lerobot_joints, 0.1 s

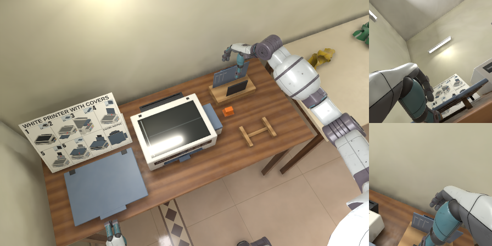R joints 54 34 -28 77 47 -66 23, 861 -302 231, 2 28 -96, 100 -5 0, 100, tips 21 -7 153, 30 114 155, 6 113 154. L joints -18 23 16 91 6 46 24, 464 496 74, 96 -5 -27, -27 1 -96, 16, tips 21 -9 153, 29 -44 130, 7 -47 128. Torso joints 556. Base. Camera 197 262 1251, 42 -19 -89, -44 -90 -1
{"right_j1.pos": 53.7, "right_j2.pos": 34.3, "right_j3.pos": -27.8, "right_j4.pos": 77.3, "right_j5.pos": 47.1, "right_j6.pos": -66.2, "right_j7.pos": 23.3, "right_grip.pos": 84, "right_thumb_x.pos": 21.1, "right_thumb_y.pos": -6.7, "right_thumb_z.pos": 153.3, "right_index_x.pos": 29.8, "right_index_y.pos": 114.0, "right_index_z.pos": 154.8, "right_middle_x.pos": 5.9, "right_middle_y.pos": 113.2, "right_middle_z.pos": 154.4, "left_j1.pos": -18.5, "left_j2.pos": 23.2, "left_j3.pos": 15.7, "left_j4.pos": 90.6, "left_j5.pos": 5.7, "left_j6.pos": 46.0, "left_j7.pos": 24.1, "left_grip.pos": 13, "left_thumb_x.pos": 21.4, "left_thumb_y.pos": -9.4, "left_thumb_z.pos": 153.1, "left_index_x.pos": 28.6, "left_index_y.pos": -43.9, "left_index_z.pos": 130.1, "left_middle_x.pos": 7.4, "left_middle_y.pos": -46.9, "left_middle_z.pos": 127.8, "t1.pos": 555.5, "forward.pos": 0.0, "left.pos": 0.0, "turn_left.pos": 0.0}

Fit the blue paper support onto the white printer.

{"right_j1.pos": 56.4, "right_j2.pos": 33.0, "right_j3.pos": -27.2, "right_j4.pos": 67.8, "right_j5.pos": 50.2, "right_j6.pos": -62.9, "right_j7.pos": 16.6, "right_grip.pos": 70, "right_thumb_x.pos": 21.1, "right_thumb_y.pos": 1.3, "right_thumb_z.pos": 153.3, "right_index_x.pos": 29.8, "right_index_y.pos": 103.0, "right_index_z.pos": 154.8, "right_middle_x.pos": 5.9, "right_middle_y.pos": 102.2, "right_middle_z.pos": 154.4, "left_j1.pos": -18.5, "left_j2.pos": 23.2, "left_j3.pos": 15.7, "left_j4.pos": 90.6, "left_j5.pos": 5.7, "left_j6.pos": 46.0, "left_j7.pos": 24.2, "left_grip.pos": 13, "left_thumb_x.pos": 21.3, "left_thumb_y.pos": -9.3, "left_thumb_z.pos": 153.0, "left_index_x.pos": 28.6, "left_index_y.pos": -44.0, "left_index_z.pos": 130.1, "left_middle_x.pos": 7.4, "left_middle_y.pos": -46.8, "left_middle_z.pos": 127.7, "t1.pos": 555.5, "forward.pos": -0.1, "left.pos": 0.0, "turn_left.pos": 0.0}
